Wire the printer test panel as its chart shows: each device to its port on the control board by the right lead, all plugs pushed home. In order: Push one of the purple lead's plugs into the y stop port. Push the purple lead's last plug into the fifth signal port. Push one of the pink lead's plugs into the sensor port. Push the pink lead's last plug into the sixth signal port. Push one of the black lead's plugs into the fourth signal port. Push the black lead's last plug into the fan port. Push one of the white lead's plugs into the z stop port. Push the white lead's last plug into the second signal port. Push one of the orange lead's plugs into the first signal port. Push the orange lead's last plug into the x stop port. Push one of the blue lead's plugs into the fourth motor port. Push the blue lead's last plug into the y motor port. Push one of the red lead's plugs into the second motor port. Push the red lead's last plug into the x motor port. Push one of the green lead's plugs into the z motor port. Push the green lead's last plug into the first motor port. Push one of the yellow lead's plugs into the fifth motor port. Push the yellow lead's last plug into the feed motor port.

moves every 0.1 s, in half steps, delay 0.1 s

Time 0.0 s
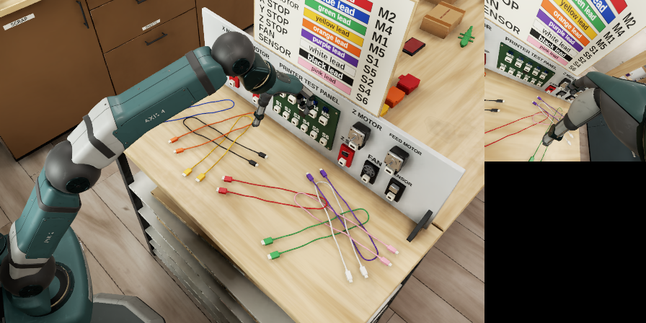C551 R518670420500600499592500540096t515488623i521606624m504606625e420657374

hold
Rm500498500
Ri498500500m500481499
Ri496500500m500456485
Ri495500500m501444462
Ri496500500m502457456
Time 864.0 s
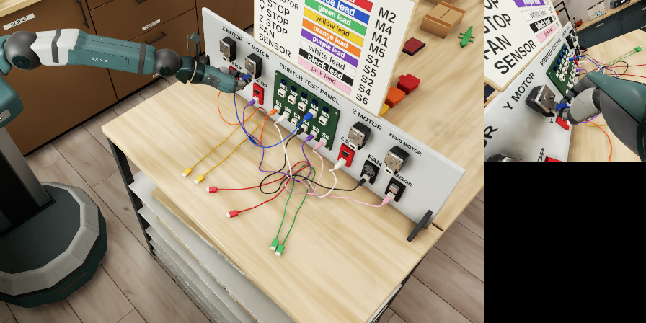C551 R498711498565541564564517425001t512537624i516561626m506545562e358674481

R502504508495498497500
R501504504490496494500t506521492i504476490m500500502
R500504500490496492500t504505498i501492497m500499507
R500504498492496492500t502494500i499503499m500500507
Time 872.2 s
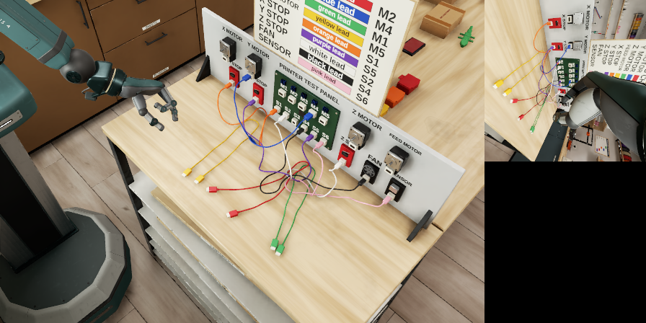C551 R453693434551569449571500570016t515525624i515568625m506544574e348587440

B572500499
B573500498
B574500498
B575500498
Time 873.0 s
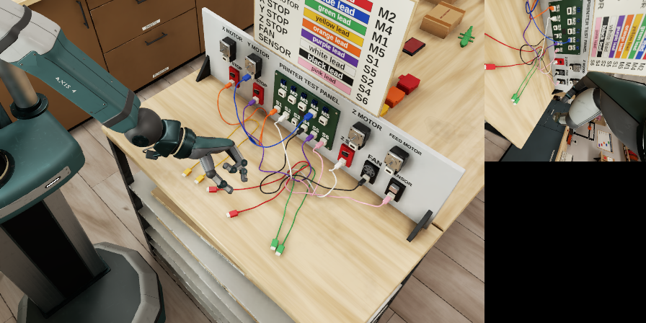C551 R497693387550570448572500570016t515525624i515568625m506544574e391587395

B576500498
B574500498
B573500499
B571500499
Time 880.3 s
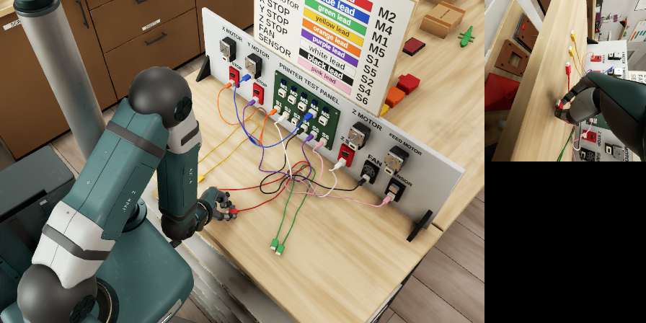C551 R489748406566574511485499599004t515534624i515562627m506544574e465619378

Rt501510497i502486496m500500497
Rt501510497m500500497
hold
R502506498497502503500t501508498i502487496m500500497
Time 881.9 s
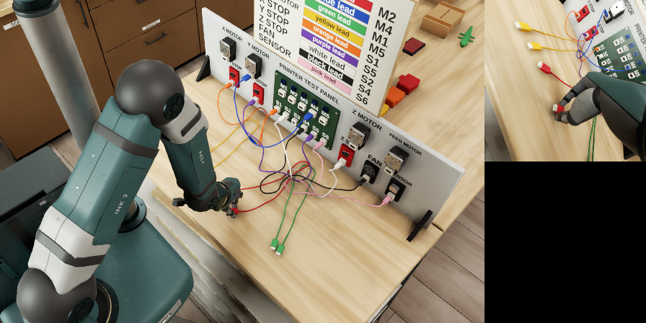C551 R491748409516598492538501592006t510529625i516555624m506544567e465609370

R511512502515542523500t507510498
R509512502517542523500
R508512500519542520500t506509499
R508512500521542520500
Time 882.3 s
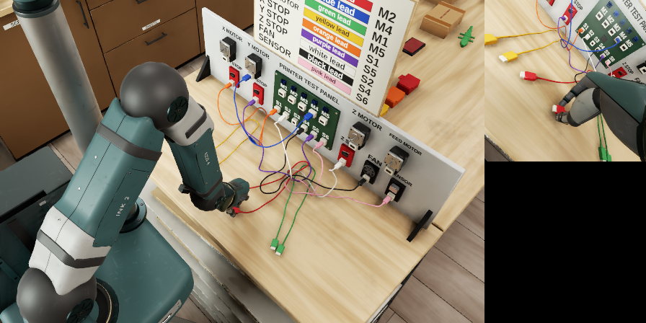C551 R492748409497600501564501577006t509529625i516556625m507544567e466609369

R508514500524542517500
R508514500526542517500
R508514498528540514500
R508516498530538514500
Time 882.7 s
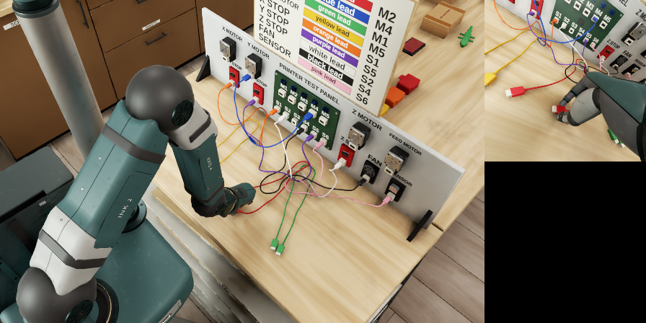C551 R493748410486597518583501555005t508530624i516557625m507544567e468610369

R508518498533538511500
R506520499535536511500
R506522499537534508500
R508522498539532508500
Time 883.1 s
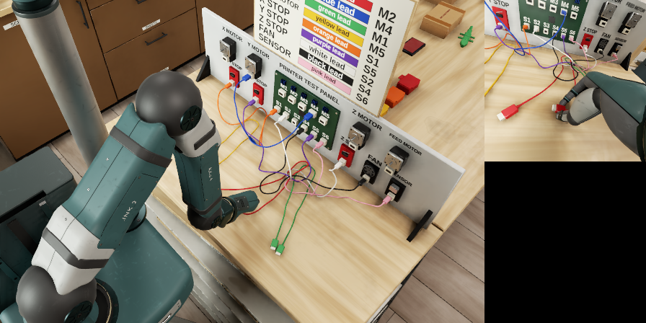C551 R494748410485589542595501532004t511532624i516559626m507544568e471614370

R509522496540530506500
R509520494540526504500
R509520494542524503500
R511520495544522503500
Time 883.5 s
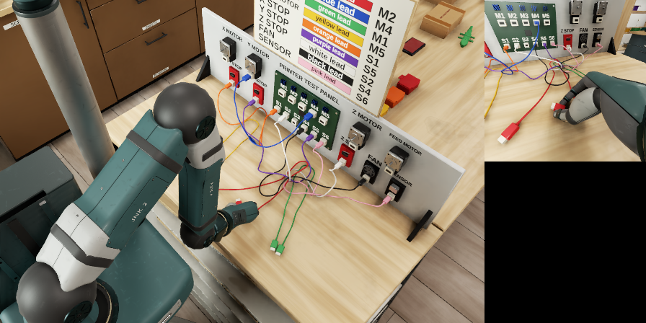C551 R495748410491576565599500513005t517531625i516558626m507544568e476624374

R511520495543520501500
R511520495541516499500
R509518496533512499500
R507516496520506500500
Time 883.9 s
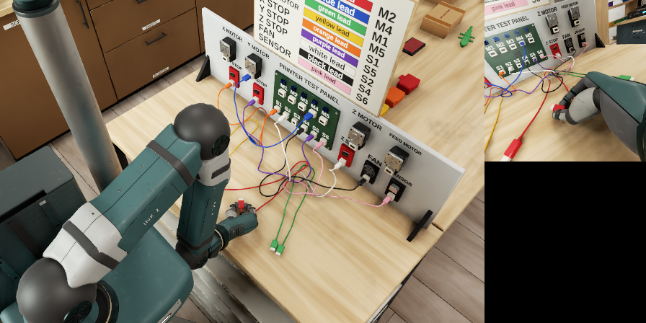C551 R497749410502549587600500498006t518529626i516555625m507544568e481640378

R505512497508504500500
R506510499502502500500
R506510499
hold
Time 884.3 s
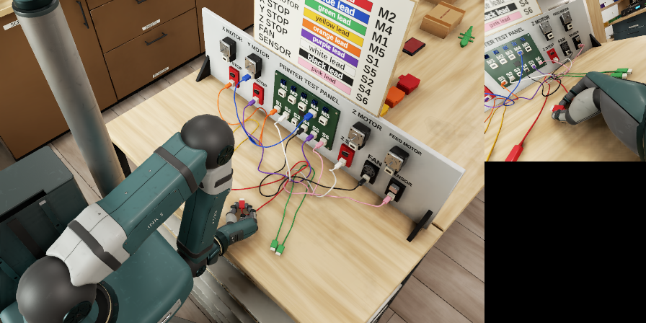C551 R498750410505540592600500495006t518528626i517554625m507544568e482646379

Rt498512497i500498499m500500501
Rt498516496i501495498m500500499
R504506499t498518495i501492497m500501498
R504490499m500500497
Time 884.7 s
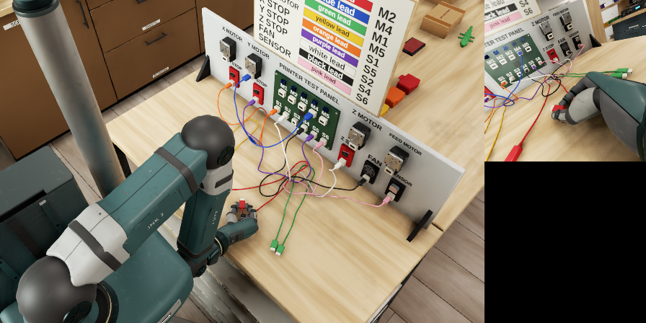C551 R498750410505539592600500495006t519528626i517554624m507544567e482647379

R506468499m500500497
R516440497500502500500t499514496i501492497m500500497
R529424492500506500500t501509498i501494498m500501498
R559426487500512500500t501507498i501495498m500501500
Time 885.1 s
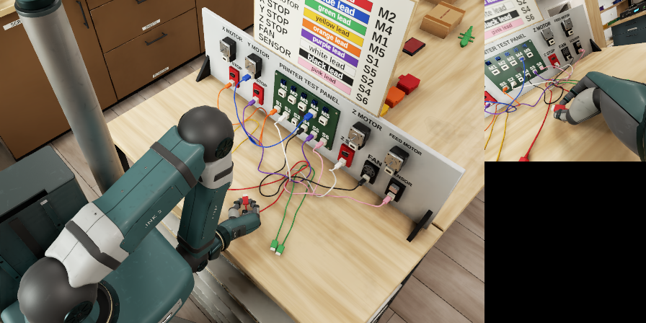C551 R500741410506540591600500493005t515531625i516557625m507544564e482639377

R588438481500518500500i501494498m500500501
R604444478500520500500m500500502
R607446475500520500500t501508498i501493498
R607446473500520500500t501509498i501491497
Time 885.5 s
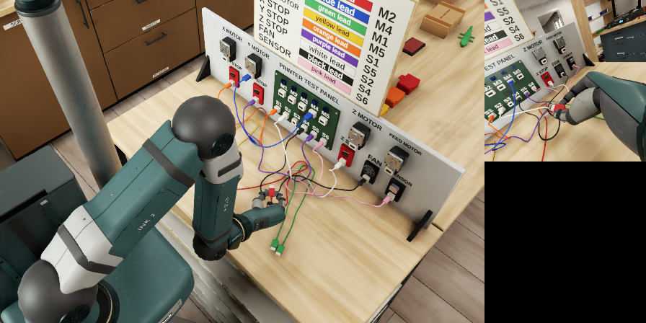C551 R519728406517540590598500481006t516531625i516558625m507545565e483623366

R607446473500518500500t501510498i501490497m500500499
R607446473500518500500t501511497i502489496m500500498
R607446473500516498500t501512497i502488496
R600448472500514498500t501513496i502487495
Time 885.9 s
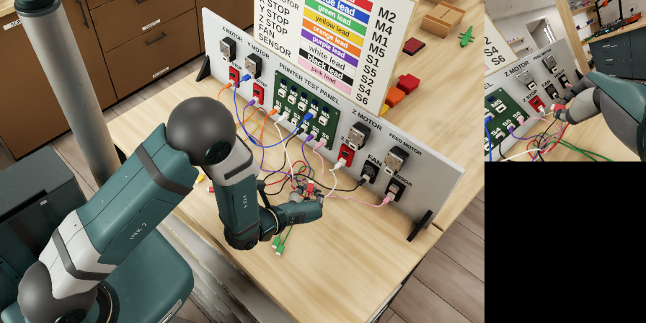C551 R538718402527540588595501470005t516531625i516557625m507545564e483613355

R593454474498512500500
R571464478498510500500
R548476485500506500500i502489496
R525488491t500511497i502490497m500500499
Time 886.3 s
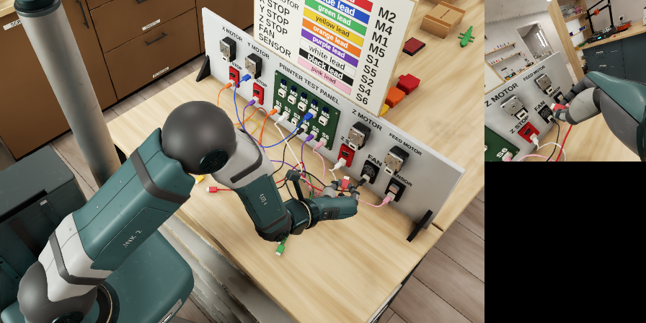C551 R559708398535540585592500462005t517531625i516557625m507545563e483608348

R509496494500502500500t500508498i501494498
Rt500507498m500500501
hold
Rm500500502
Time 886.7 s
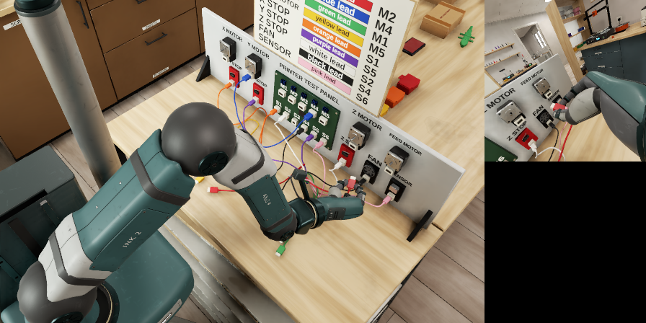C551 R561707397536540584592500461006t518531625i516557625m507545563e484608347

Rt499507499m500500502
hold
hold
hold
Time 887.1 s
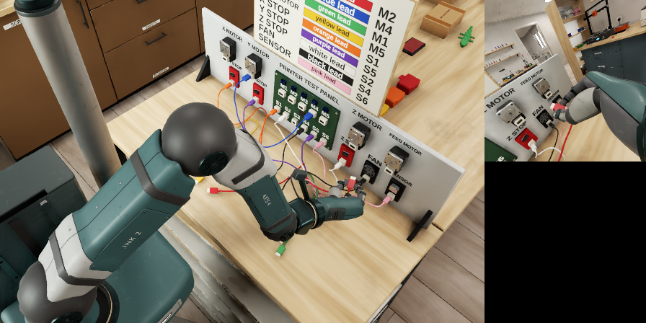C551 R561707397536540584592500461006t517530625i516557625m507545565e484608347

hold
R487510497498500500500
R472524494496498501500
R453544492492496502500t499507498i501495498m500499501
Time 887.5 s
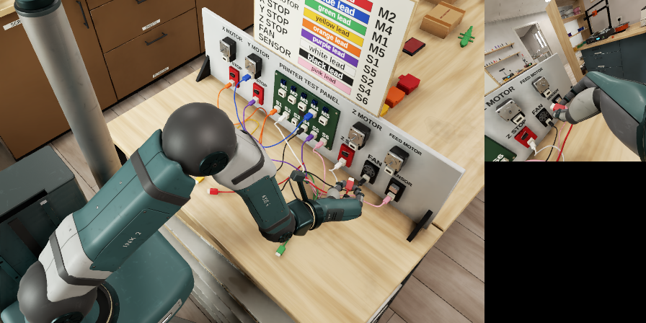C551 R559709397536541584592500461006t517530626i516557625m507545566e484608347

R439562491491494504500
R431578493489492505500t499506498i501495499m500499502
R430588497489490505500
R441588503489490505500
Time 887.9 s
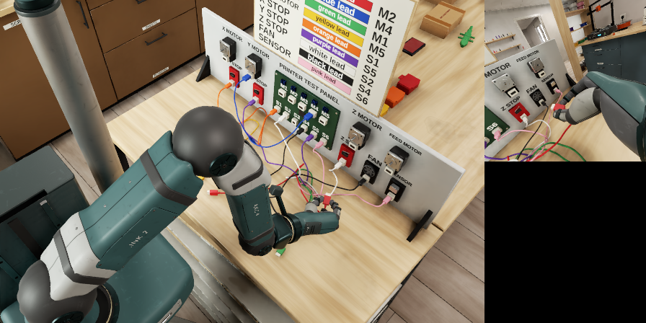C551 R548720395531547583593500464005t517531625i516558625m507544567e486613350

R458578505493492504500
R472560504494494501500
R484544503
R492534502
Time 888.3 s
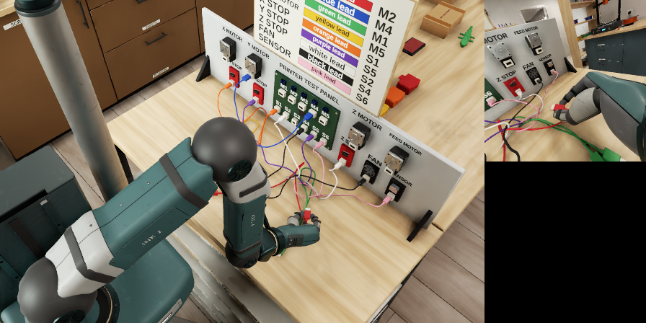C551 R538738395526553581595499470005t516531625i516558626m507543568e491624356

R496532501
R498530500
R500530500
R500528500
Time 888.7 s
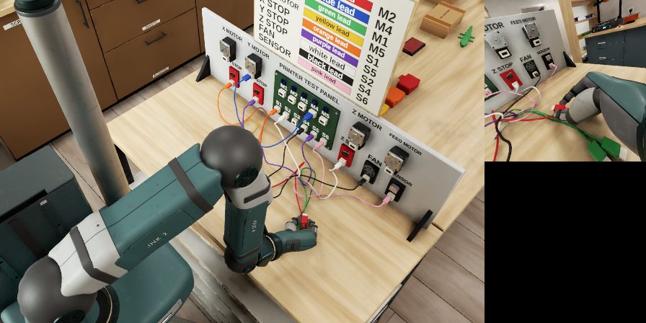C551 R537744395525553581596500470005t516531625i516558626m507543568e493631358

R500526500
R500516500
Rt499507499i500496499
hold
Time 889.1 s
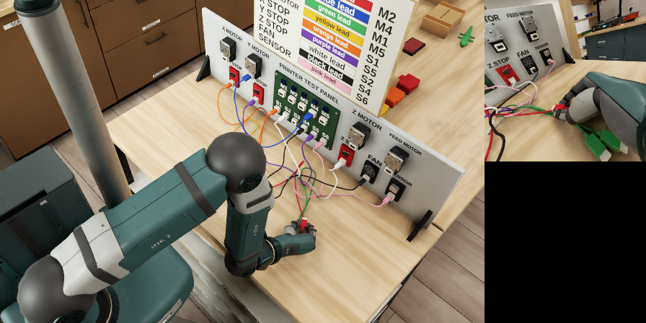C551 R537749395525553581596500470005t517531625i516558626m507543568e495636359

Rt498508498i501494498
Rt498509498i501493498m500501499
hold
Rt498504499i500498499m499500501
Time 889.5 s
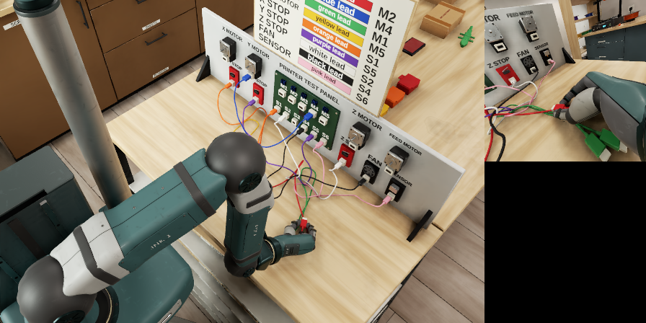C551 R537749395525553581596500470005t517532625i516558626m507544567e495636359

Rt498498499i500506499m499498504
Rt498494499i500510499m500500504
Rt497493499i499510499m500500502
Rt497492500i499507500m500500503
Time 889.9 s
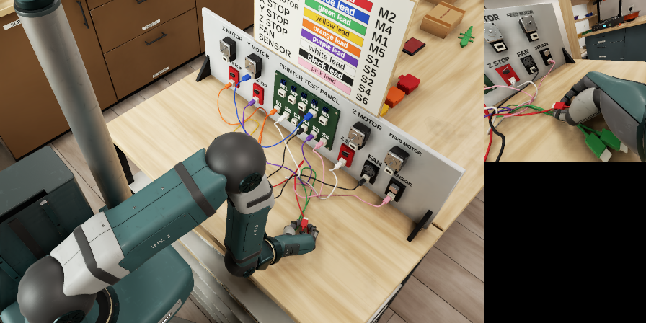C551 R537749395525553581596500470007t518531624i516562625m506543570e495636359

Rt496492500i499502500m500500503
hold
R500496498498500500500t496494501i500500501m500501502
R499482494495500503500t496495501
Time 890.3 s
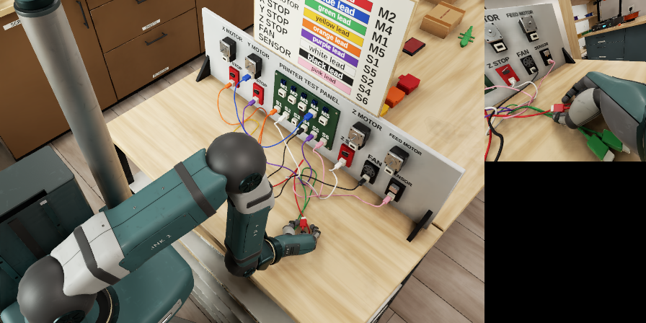C551 R537749395525553581596500470016t517526623i515569625m507543573e495636359

R497466484489498505500t496496501
R492458465477498507500t499500500
R489460451471496508500t501503500
R490468455475496507500t502504500
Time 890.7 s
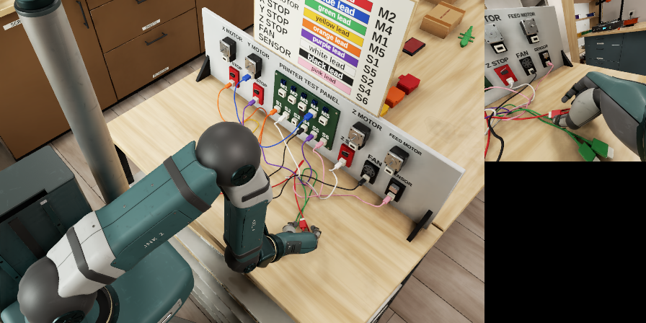C551 R536742390522563575596500471020t513522624i515569626m506544574e492626355

R493478469483498506500
R497490486491498504500
hold
hold
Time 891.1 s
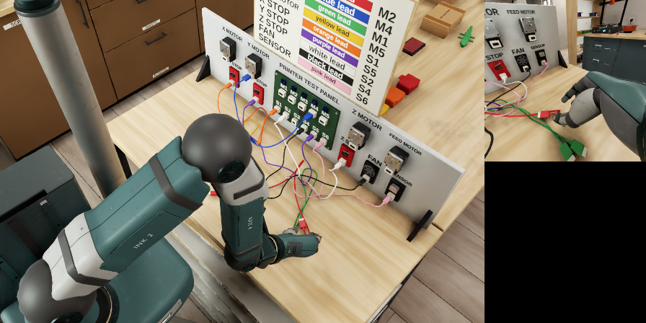C551 R535739384519571568596500473017t515525624i515569626m506544574e489616350

hold
hold
hold
hold
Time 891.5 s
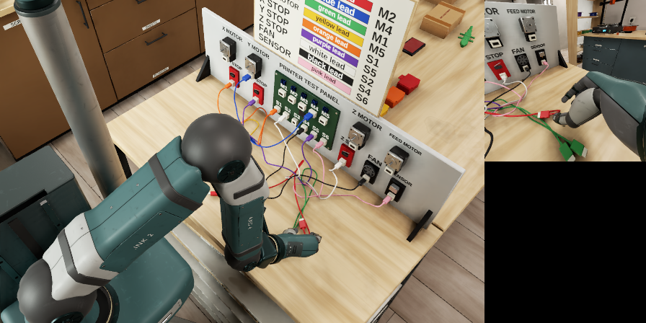C551 R535739384519571568596500473016t515525624i515569626m506544574e489616350

hold
hold
hold
hold
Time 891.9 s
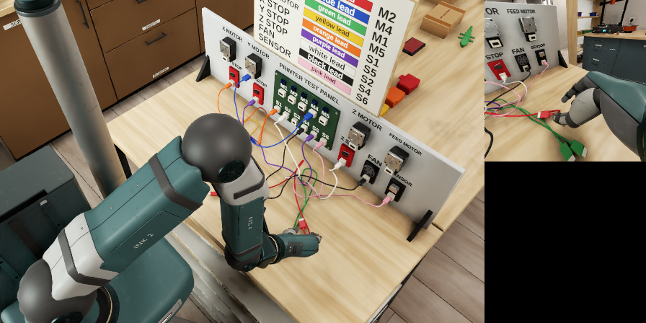C551 R535739384519571568596500473016t515525624i515569626m506544574e489616350

hold
hold
hold
hold
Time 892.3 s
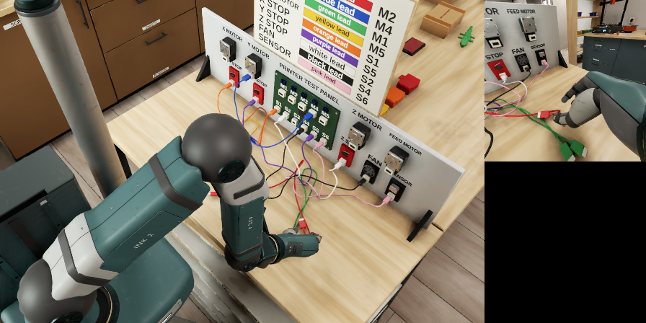C551 R535739384519571568596500473016t515525624i515569626m506544574e489616350

hold
hold
hold
hold
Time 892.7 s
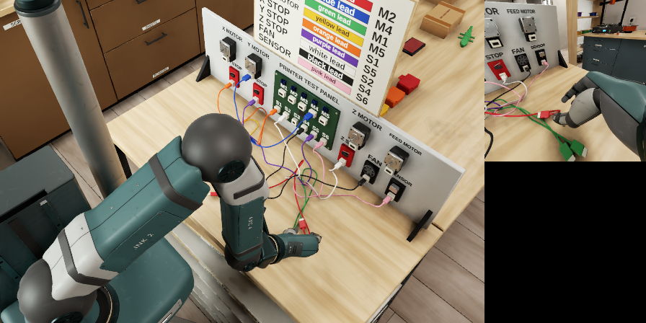C551 R535739384519571568596500473016t515525624i515569626m506544574e489616350

hold
hold
hold
hold
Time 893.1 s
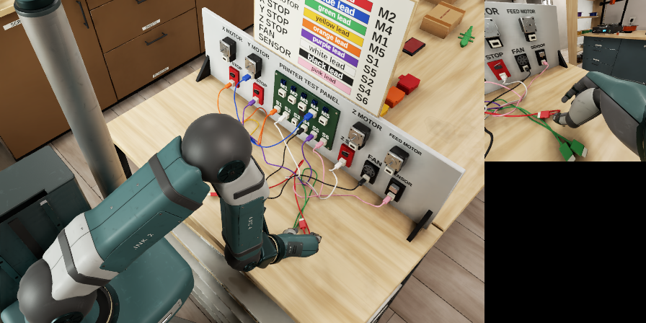C551 R535739384519571568596500473016t515525624i515569626m506544574e489616350

hold
hold
hold
hold
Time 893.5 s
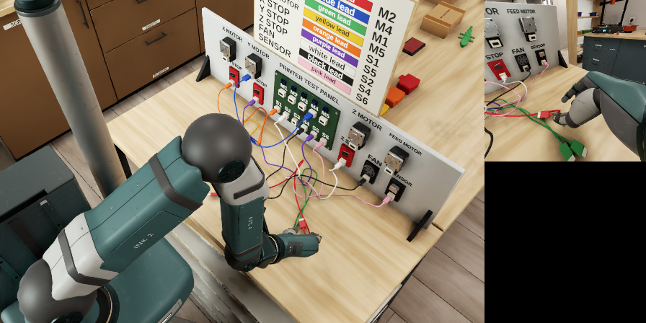C551 R535739384519571568596500473016t515525624i515569626m506544574e489616350

hold
hold
hold
hold
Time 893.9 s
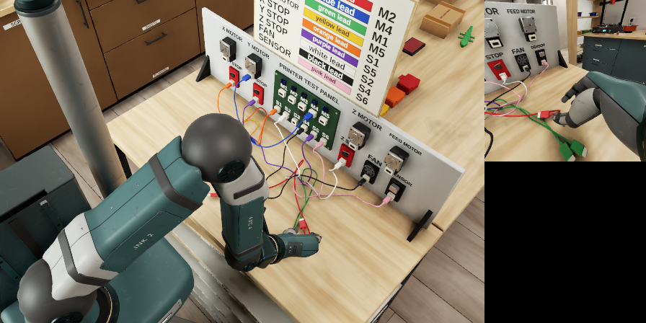C551 R535739384519571568596500473016t515525624i515569626m506544574e489616350

hold
hold
hold
hold
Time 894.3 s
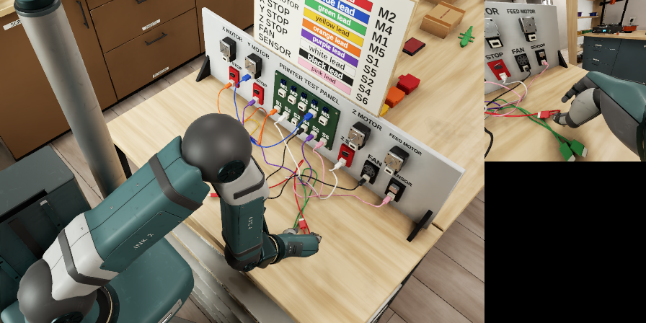C551 R535739384519571568596500473016t515525624i515569626m506544574e489616350

hold
hold
hold
hold
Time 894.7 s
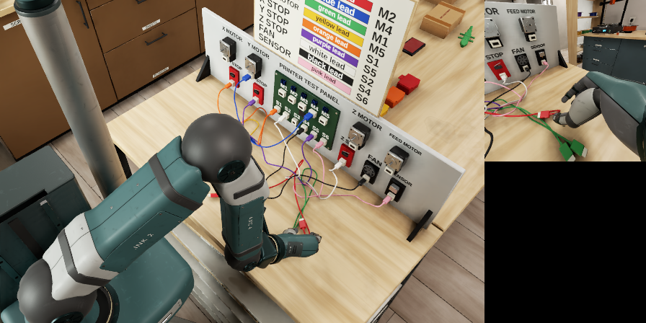C551 R535739384519571568596500473016t515525624i515569626m506544574e489616350

hold
hold
hold
hold
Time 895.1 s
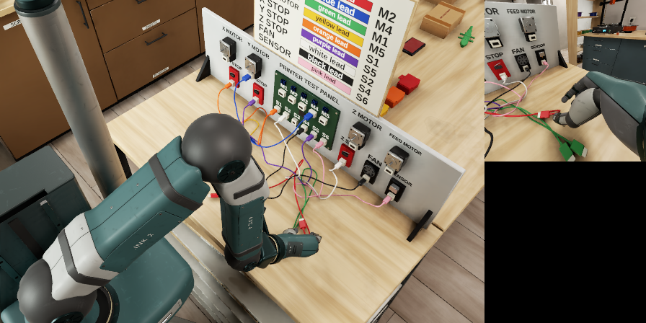C551 R535739384519571568596500473016t515525624i515569626m506544574e489616350

hold
hold
hold
hold
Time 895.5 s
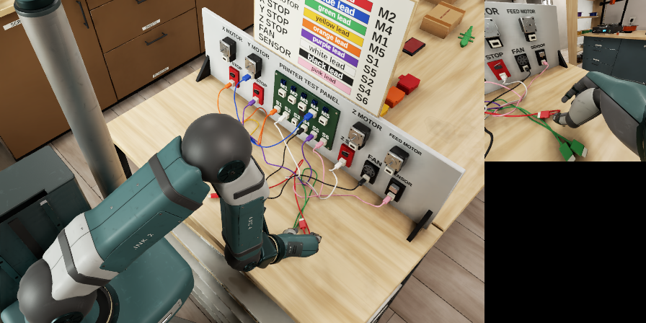C551 R535739384519571568596500473016t515525624i515569626m506544574e489616350

hold
hold
hold
hold
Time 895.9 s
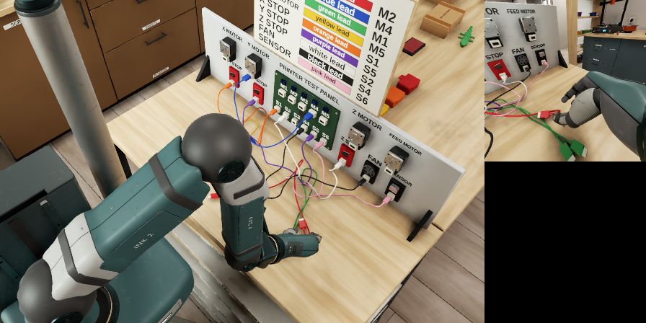C551 R535739384519571568596500473016t515525624i515569626m506544574e489616350

hold
hold
hold
hold
